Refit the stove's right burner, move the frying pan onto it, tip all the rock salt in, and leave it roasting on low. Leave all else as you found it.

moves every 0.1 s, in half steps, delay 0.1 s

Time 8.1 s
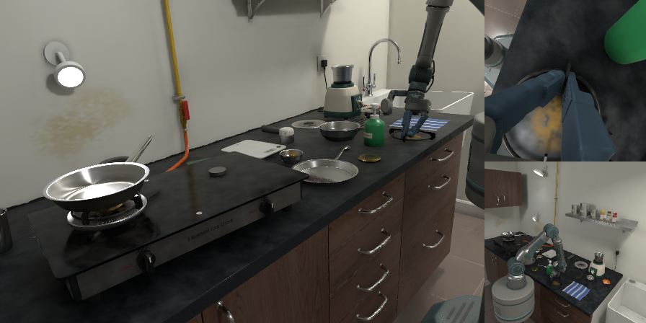C519 R648606590468588465426500568003e681460582

R488446523504492499500
R480438541504486499500
R462432561505480497500
R451430567505476497500
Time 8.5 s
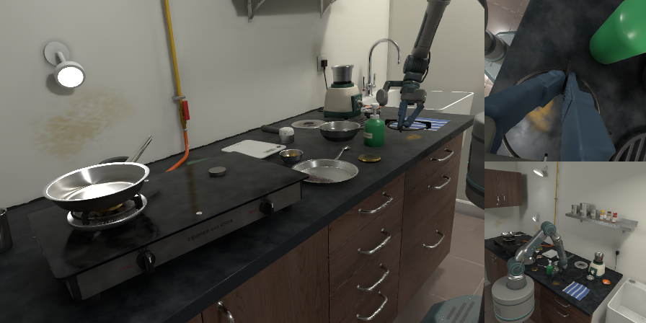C519 R646596596470589465422499563003e682456577

R436430563504474499500
R425432555504472499500
R412440543504472499500
R404446534504474499500
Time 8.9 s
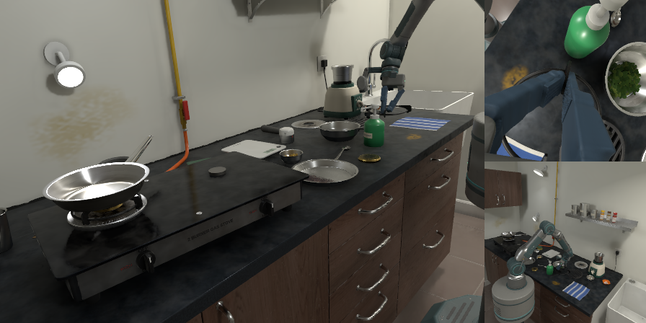C519 R630581609481590462411500545003e675456574

R396454521504474501500
R391460510504474501500
R387470495502474500500
R387478485502474500500
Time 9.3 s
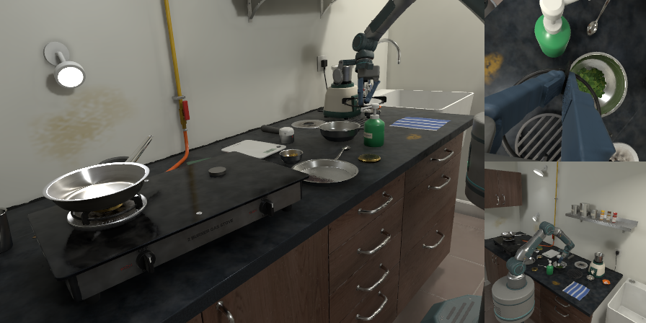C519 R611574612488591461404500530003e666460573

R389486475502474500500
R390494467502474500500
R394502455500474500500
R399510446498474502500
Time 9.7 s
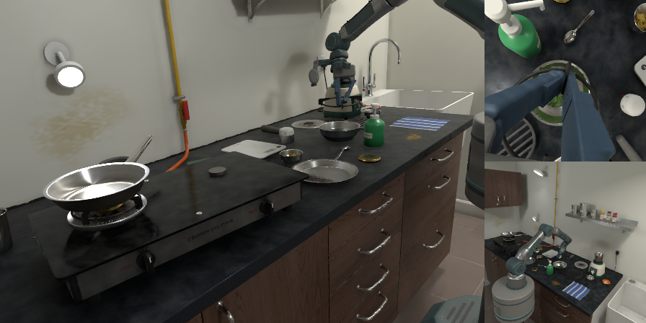C519 R588572607496592460401501511003e652469572

R406518437498474502500
R416524428498474502500
R427534420498474500500
R438540414496474501500
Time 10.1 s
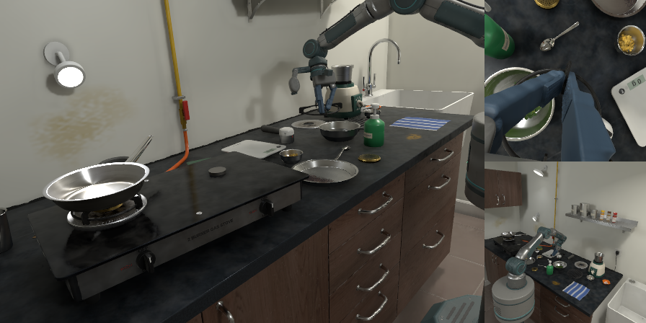C519 R568577592505591458401501490003e635482566

R455550408496474501500
R472552405496476501500
R488554407496476501500
R499550415496478501500
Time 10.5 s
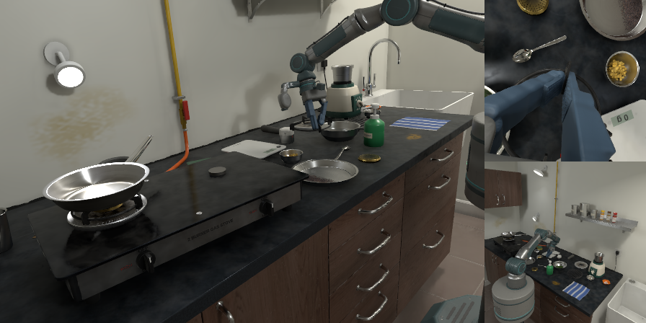C519 R561587575512589457403501474003e628488561

R506542436496484501500
R507528457498490500500
R505510481500494500500
hold
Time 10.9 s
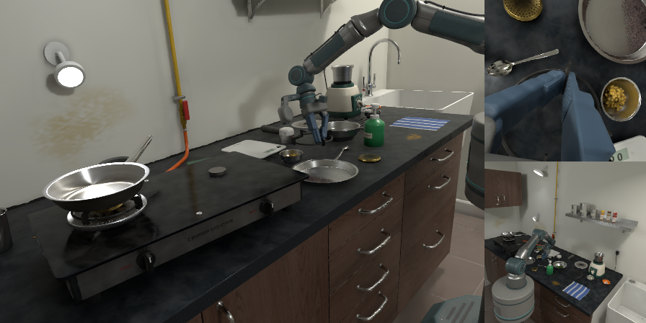C519 R561595563517588456407500464003e624490555

hold
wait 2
R504496501
R506496503
hold
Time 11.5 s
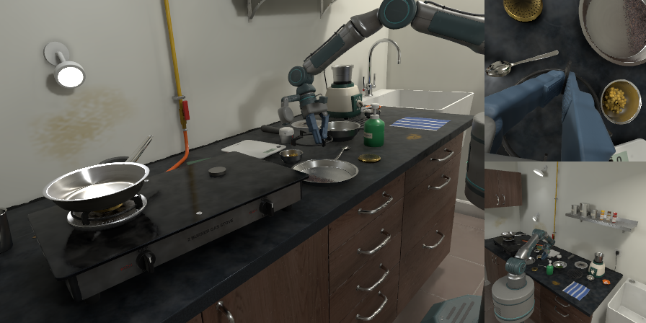C519 R561595563517588456407500463003e624490555

hold
hold
R502508500
R502522500
R504534499
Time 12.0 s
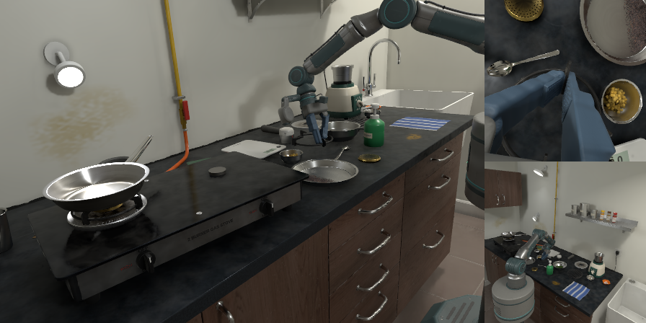C519 R561596564517588457407500463003e624490555

R504534499
R504528499
R502518500
R504514501
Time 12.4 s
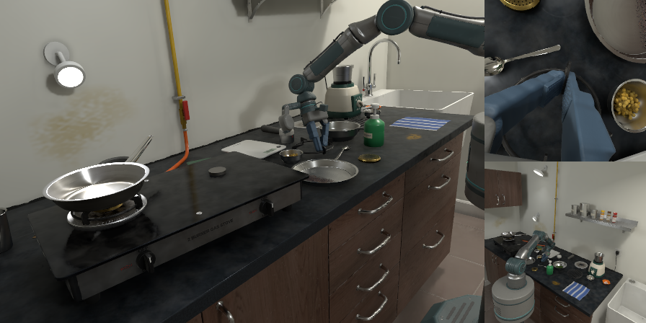C519 R561604563517588456407500463003e622495556

R504512501500500500510
R504506501500500500508
R502500500
hold
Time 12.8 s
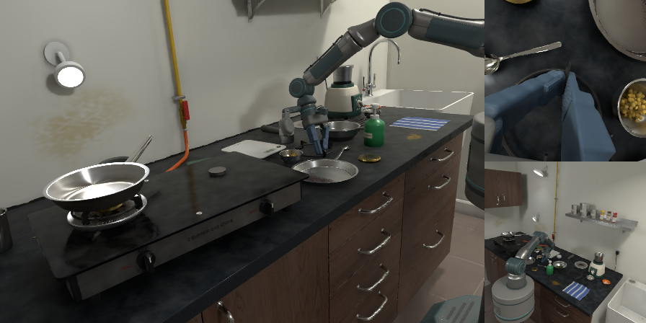C519 R561606564517588456407500463011e622497556

R502500498
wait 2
R500484498
R500468500
R506446513506508499500
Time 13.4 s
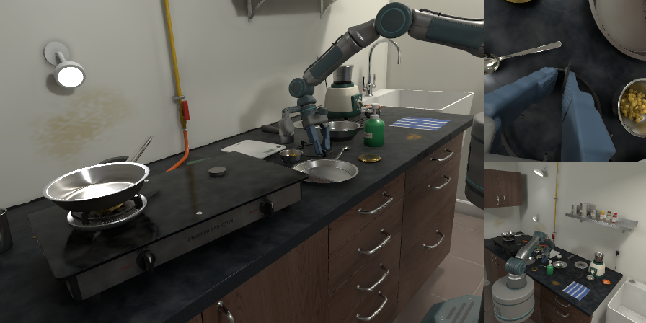C519 R561606564517588456407500463014e621497556

R520436531510516498510
R532436555517524496500
R543448575519528495514
R548464586521530495500
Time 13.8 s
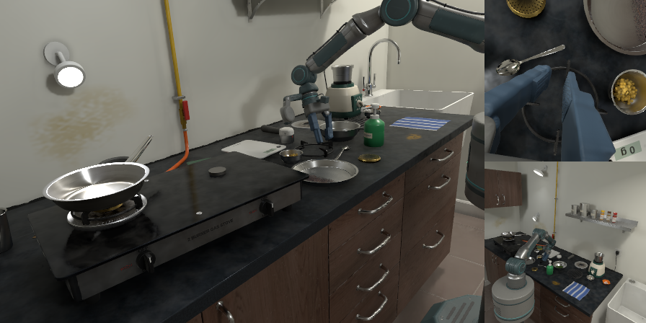C519 R564595569514591461404503473024e626486556

R549474590521532495506
R551480593521532497500
R552484595521532497507
R552488595519534497500
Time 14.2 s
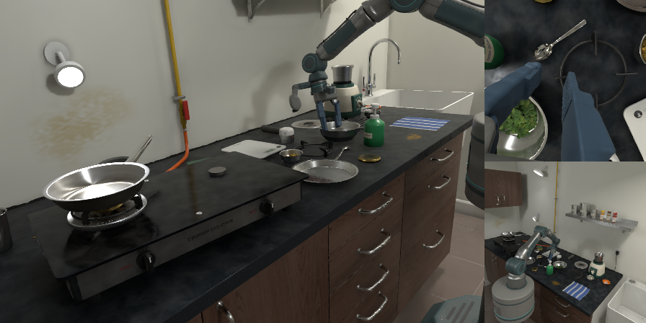C519 R573589587509595471400508495036e635478561

R551490593518534499507
R553492593520534501500
R553492593520534501500
R552492595518534501500
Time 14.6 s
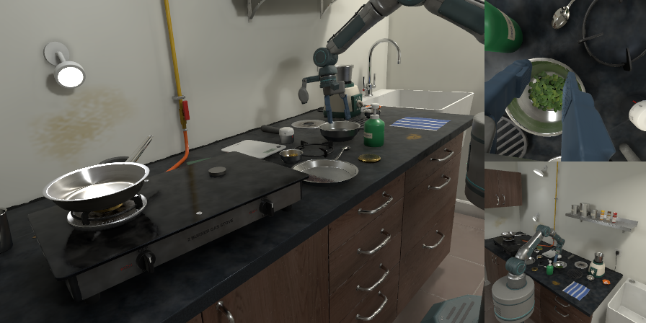C519 R583587606504598482402508520050e642473567

R550494595518534503500
R550496595517534505500
R551496591517534505500
R548498586516532504500
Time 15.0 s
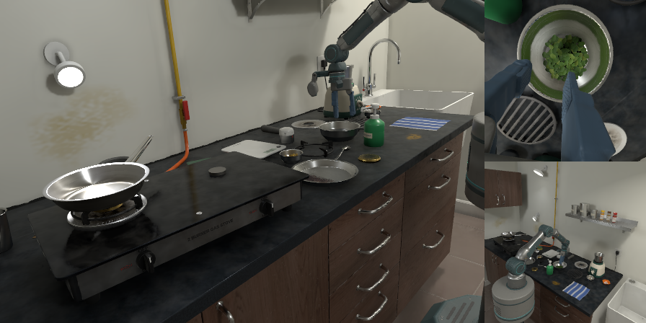C519 R593587626499600493410502544050e650471572

R543498577515528506500
R531498559512522504500
R523496538508514503500
R509496518504508501500
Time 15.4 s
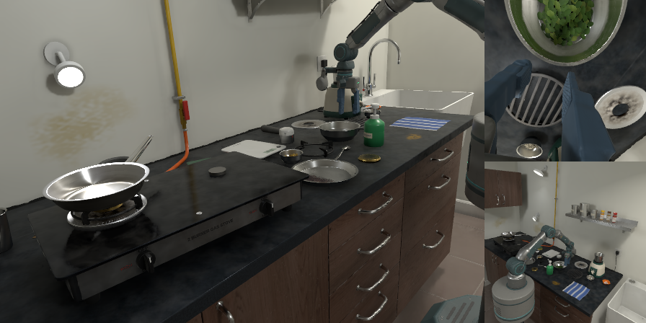C519 R601587642495600502421494561050e655471577

hold
R500498498502500500500
hold
hold
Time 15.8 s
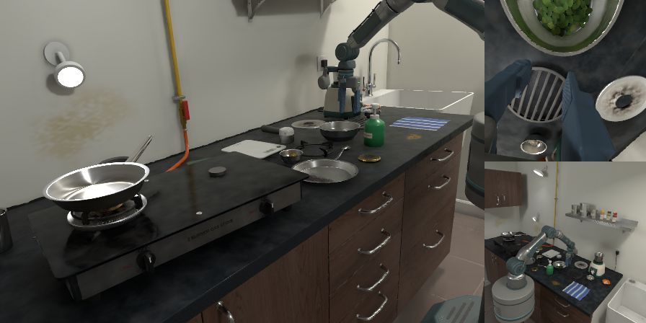C519 R602587644494600504423493563050e656472578

hold
hold
hold
R499498496
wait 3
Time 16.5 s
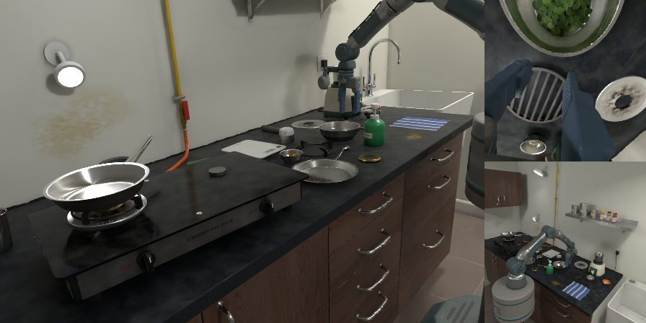C519 R602587644494600505423493563050e656471578

R503516494
R503538492
R502562490500502500500
R502568490
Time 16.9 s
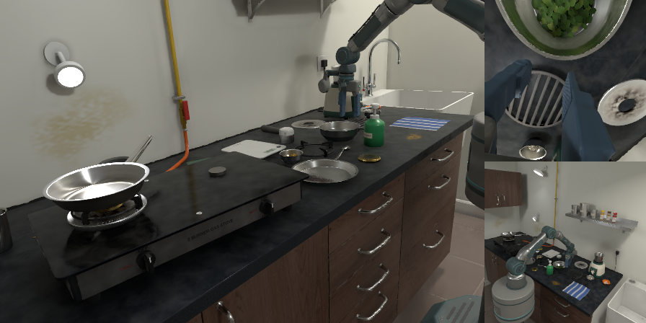C519 R602592643494600504423493563050e655473579

R502562490500502500500
R503548494
R504536501
R509528505
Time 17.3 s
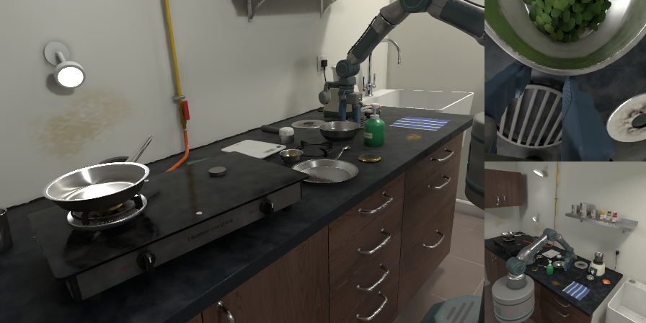C519 R603604642494600504424493564050e653479581

R514514514
R519504519
R523496524
R524496526
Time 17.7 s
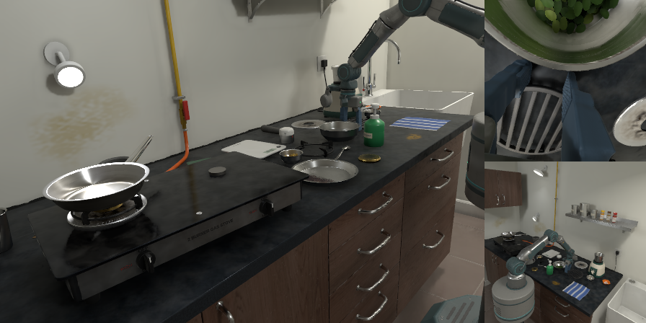C519 R605607645494600504424493565050e653482584

R522496526
R519498521
R514498512
R507498505
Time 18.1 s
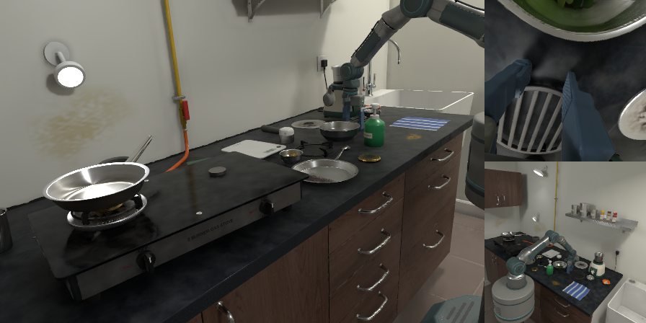C519 R609607650494600504424493564050e655483586

hold
hold
hold
R503496490500506500500
R507496481500514500500
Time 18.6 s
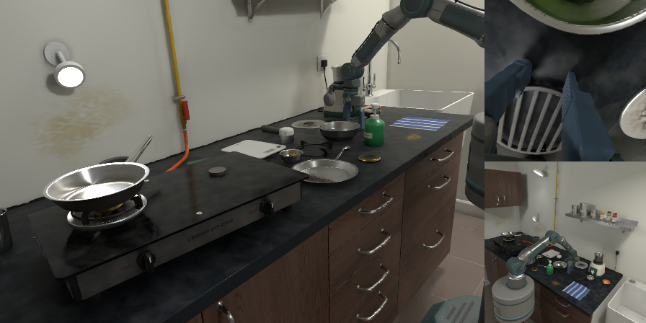C519 R609607651494600504424493565050e656483587

R509496469500524500500
R510496461500530500500
R513496455500534498500
R515498454500538498500
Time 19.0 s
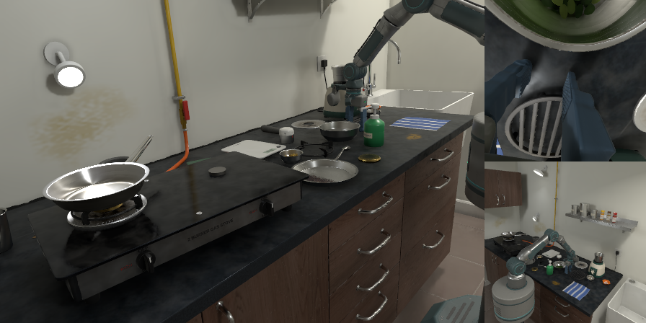C519 R612607644495600505439493579050e656478583

R513498453500540500500
R513498455500538500500
R510496459500538500500
R510498461500538498500
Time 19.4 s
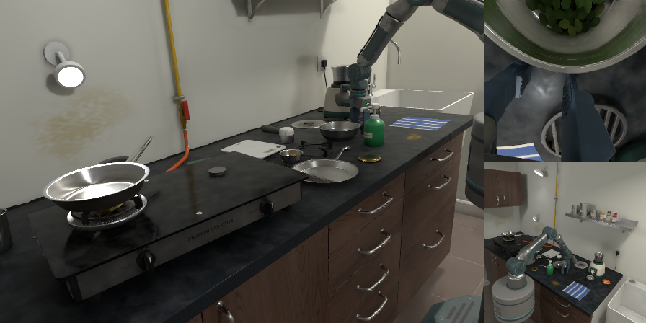C519 R614607635497600507462493592050e656473579

R509496467500534500500
R506498473500528500500
R493496481500518500500
R478498485
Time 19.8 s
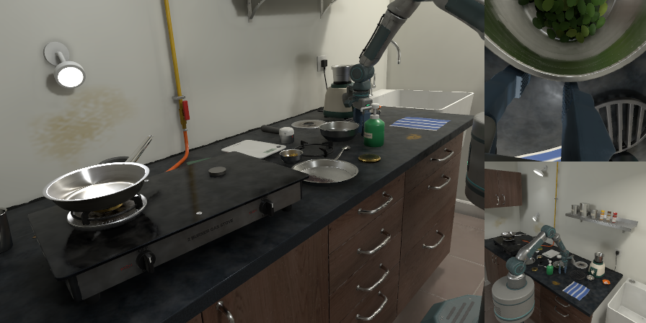C519 R615607630498600507481492598050e656471577

R469498489498502500500
R467498491
R465498493500500500500
R465498491
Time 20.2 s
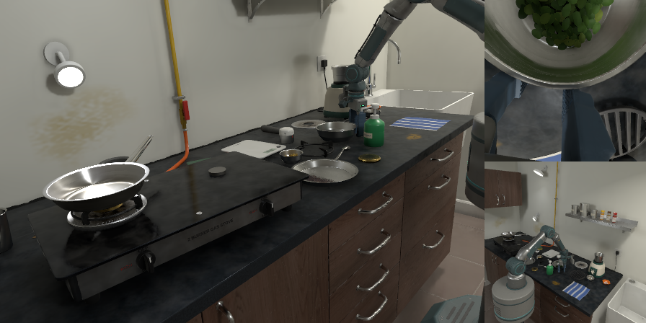C519 R608607628498600506483493598050e652472575

R467498493
R467498493
R467500493
R467498493
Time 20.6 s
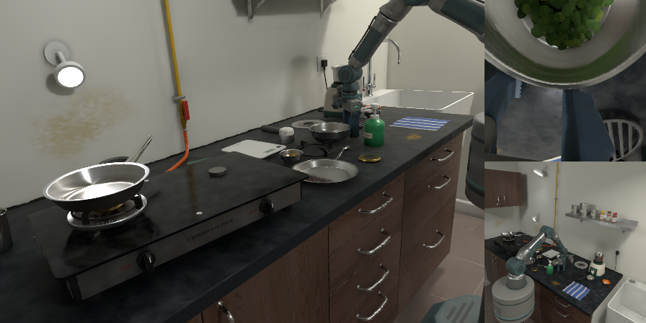C519 R602607627498600507483493598050e649474574

R467498493
R467498493
R469498493
R473498494
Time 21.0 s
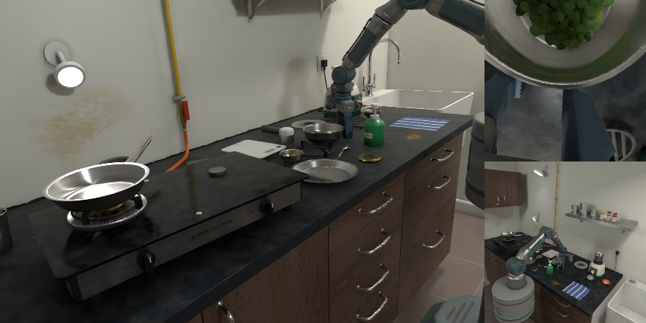C519 R594607626498600507483493598050e645477573

R483498495
hold
hold
hold
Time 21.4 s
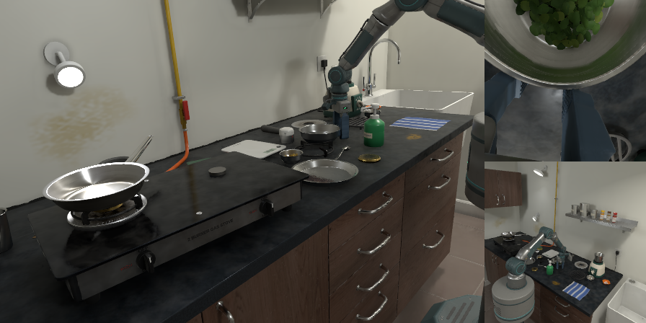C519 R592607625498600507482493598050e644478573

hold
hold
R504498499
hold
hold
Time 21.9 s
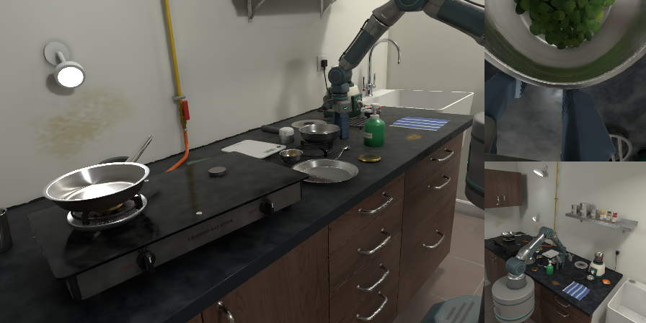C519 R592607625498600507483493598050e644478573

hold
R516488504
R532478513502496502489
R547466534507490505500
R552460555511482510479
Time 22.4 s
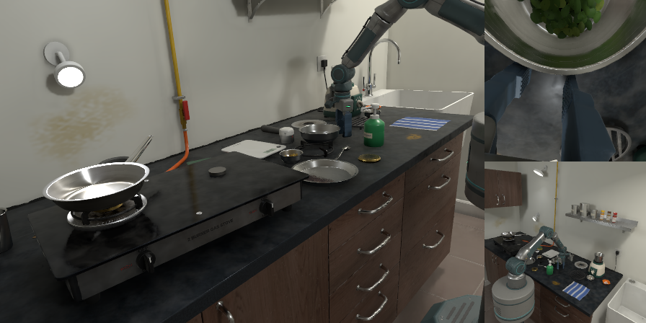C519 R597604628497600509480491597049e648474573

R547458578513478510500
R532460594514476512487
R510466605516476513500
R494474606519478511491
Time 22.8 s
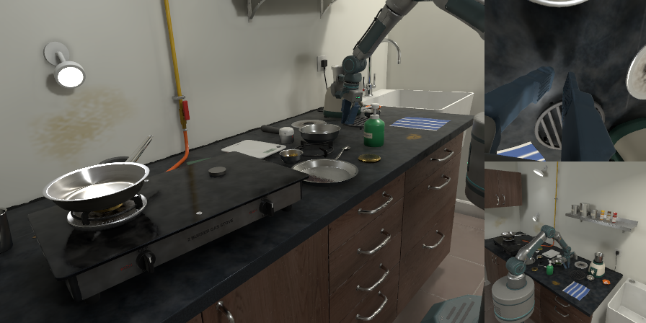C519 R604597643488598515467481593018e655471577

R474480607519478509500
R460486603519478509492
R448488599519476509500
R439490592521476511500
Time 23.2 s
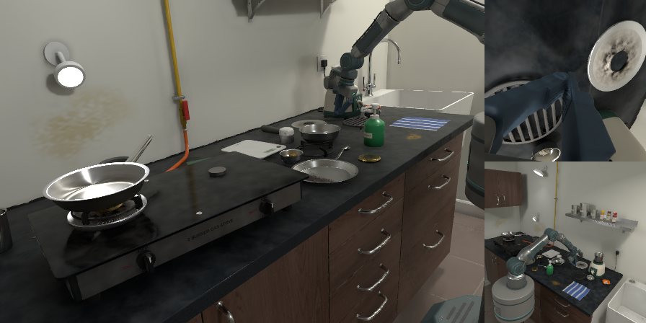C519 R598594665479595524455468583000e657477584

R428490586521478509500
R421494579521480509500
R417496566521480509500
R421496553519482507500
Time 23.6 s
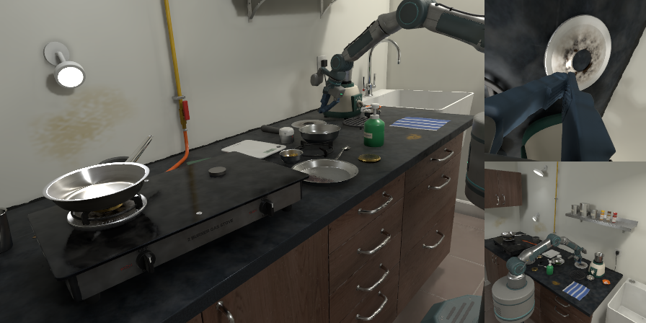C519 R584593683469590532445456571000e654492590

R436494535517486507500
R454496521512490504500
R476496509508496503500
hold
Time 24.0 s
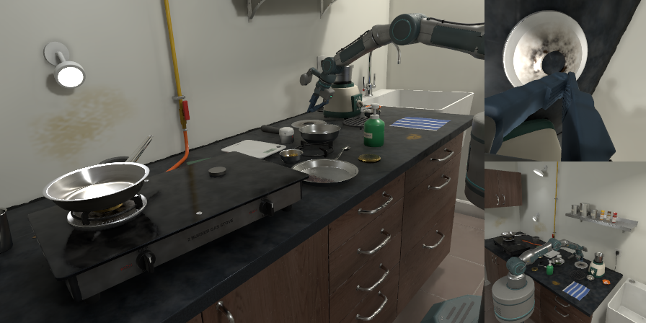C519 R573592690463585537440448561000e650505593

hold
hold
hold
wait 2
R501496494
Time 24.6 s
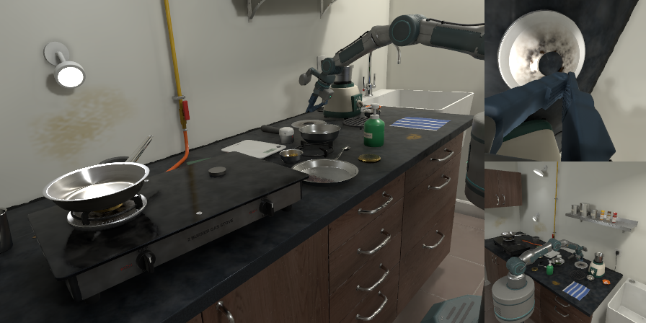C519 R572592690463585538441447560000e649505593

hold
hold
hold
R503518494
R505538491
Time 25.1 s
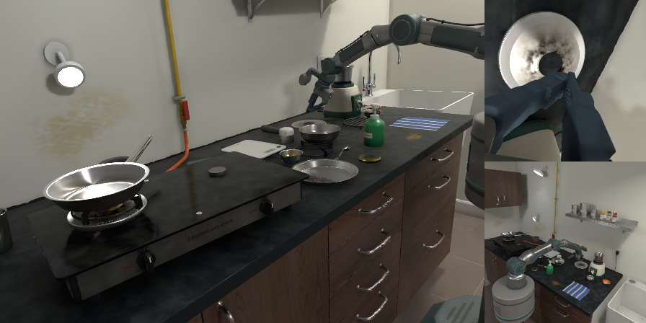C519 R572592690463585538441447560000e649505592

R506554489
R503550490
R503546492
R505534493498500500500
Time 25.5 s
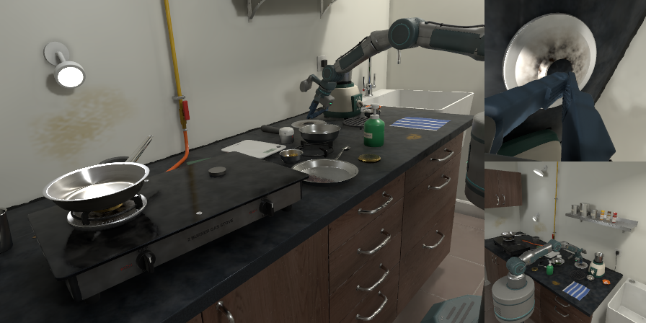C519 R573601689463585538441447561000e649509593

R511520479496500497500
R520510463493500493500
R527500445490500488500
R535500432486500486500
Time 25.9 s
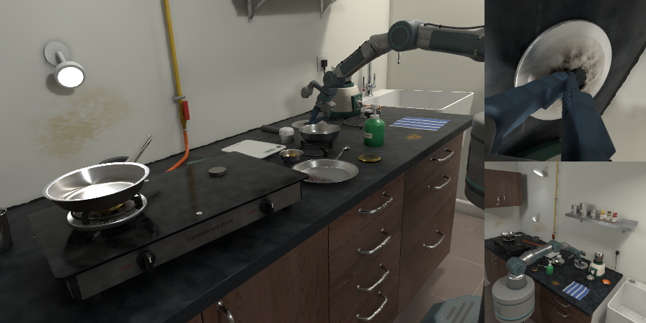C519 R574607685465586536440449562000e648509593

R537500427484500485500
R537498427482500485500
R537498429482500483500
R537498429482500483500
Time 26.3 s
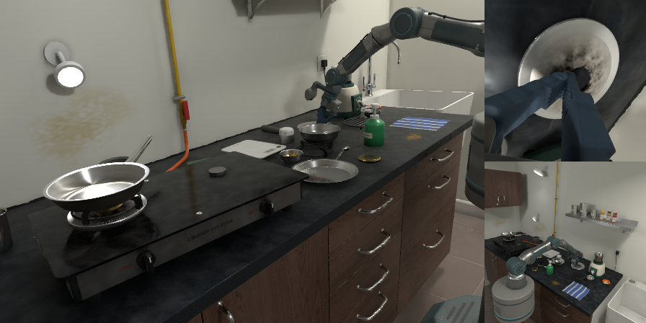C519 R581608672473592527436462566000e649499590

R537498429482500483500
R537498429482502483500
R537498429482502483500
R537498429482504483500
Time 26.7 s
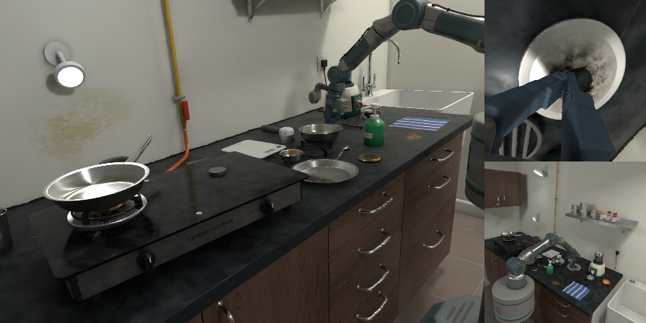C519 R589608658484597516433477570000e649491586

R537498429482506483500
R537498429484508485500
R535498428486514488500
R533498430489518492500
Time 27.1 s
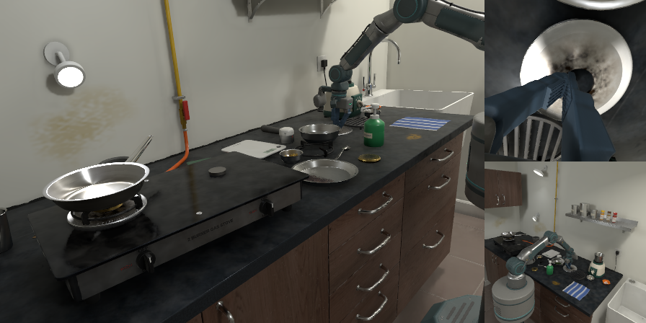C519 R597608643496600505434494575000e648484582

R531498430493522495500
R533498430496526497500
R536498435498530498500
R544498440498534498500
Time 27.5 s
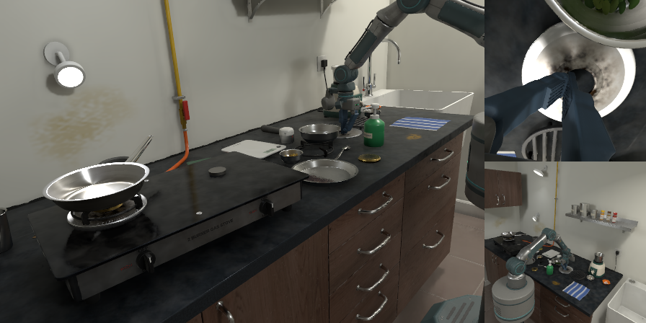C519 R602608631499600501445499584000e649478578

R552498449498534500500
R559498456498534500500
R568498468498528500500
R572498477500522500500
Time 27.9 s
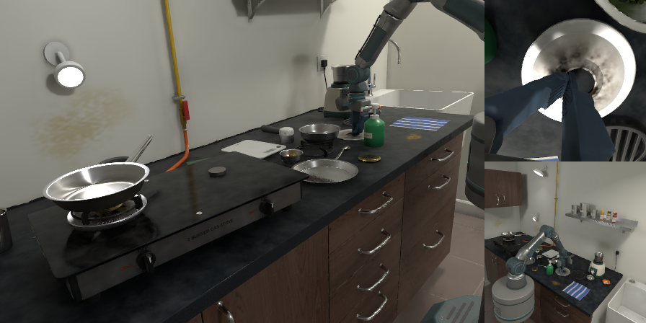C519 R612608620499600500466500594000e653471574

R573500485500512500500
R574500489
R574500491498498498500
R577500487498492498500
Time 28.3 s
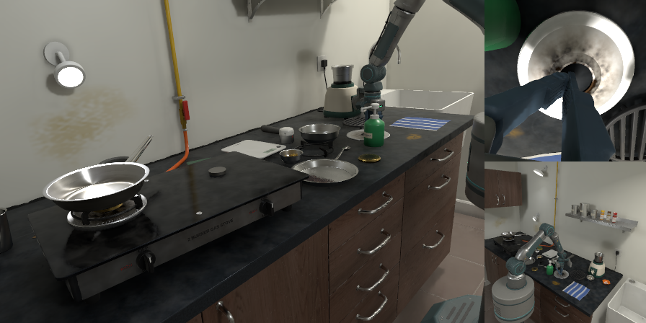C519 R628608617499600500476500597000e661464575

R574500481500484500500
R571500474500476500500
R566500466498472500500
R563500461498468498500
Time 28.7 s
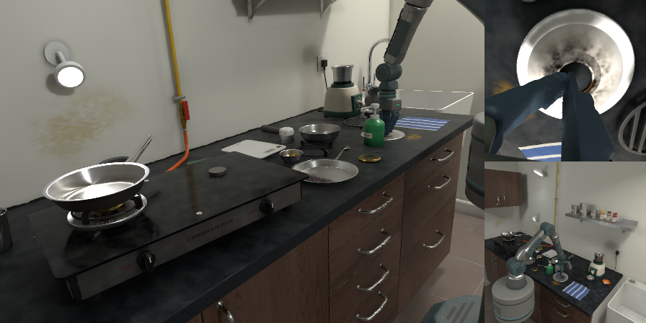C519 R641608614499600500467500594000e667461575

R559500456498466498500
R556500452496464497500
R550500451494464497500
R546500452494466497500
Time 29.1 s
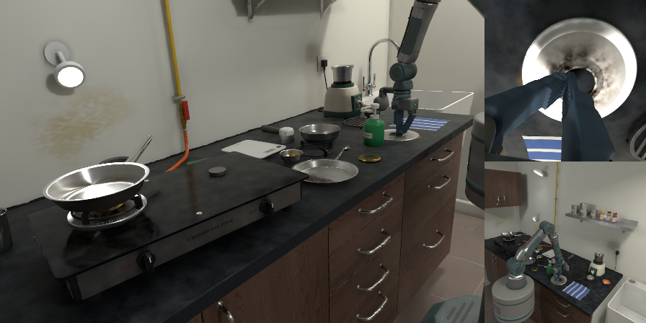C519 R652608606501600499446501584000e672457573

R536500463496474497500
R525500471496482497540
R512502486498492498540
R505502493498498498540
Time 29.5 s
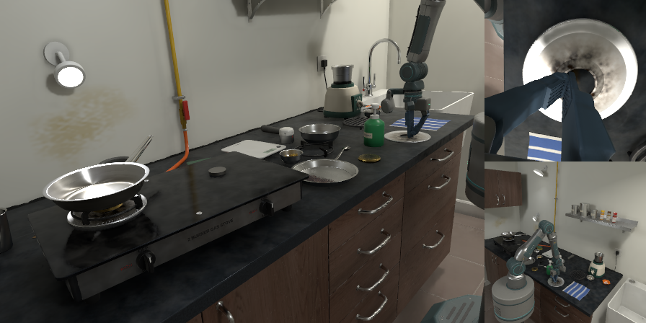C519 R660608599503600497430504571000e674455572

R503502496498500498540
R503502496498500498540
R501502496500500500540
R501502496500502500540
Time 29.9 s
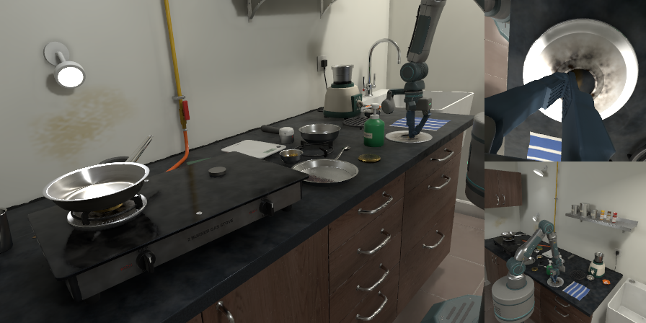C519 R660608598503600496430505571000e674455572

R500502498500502500540
R500502498500500498540
R500502498500500500528
hold
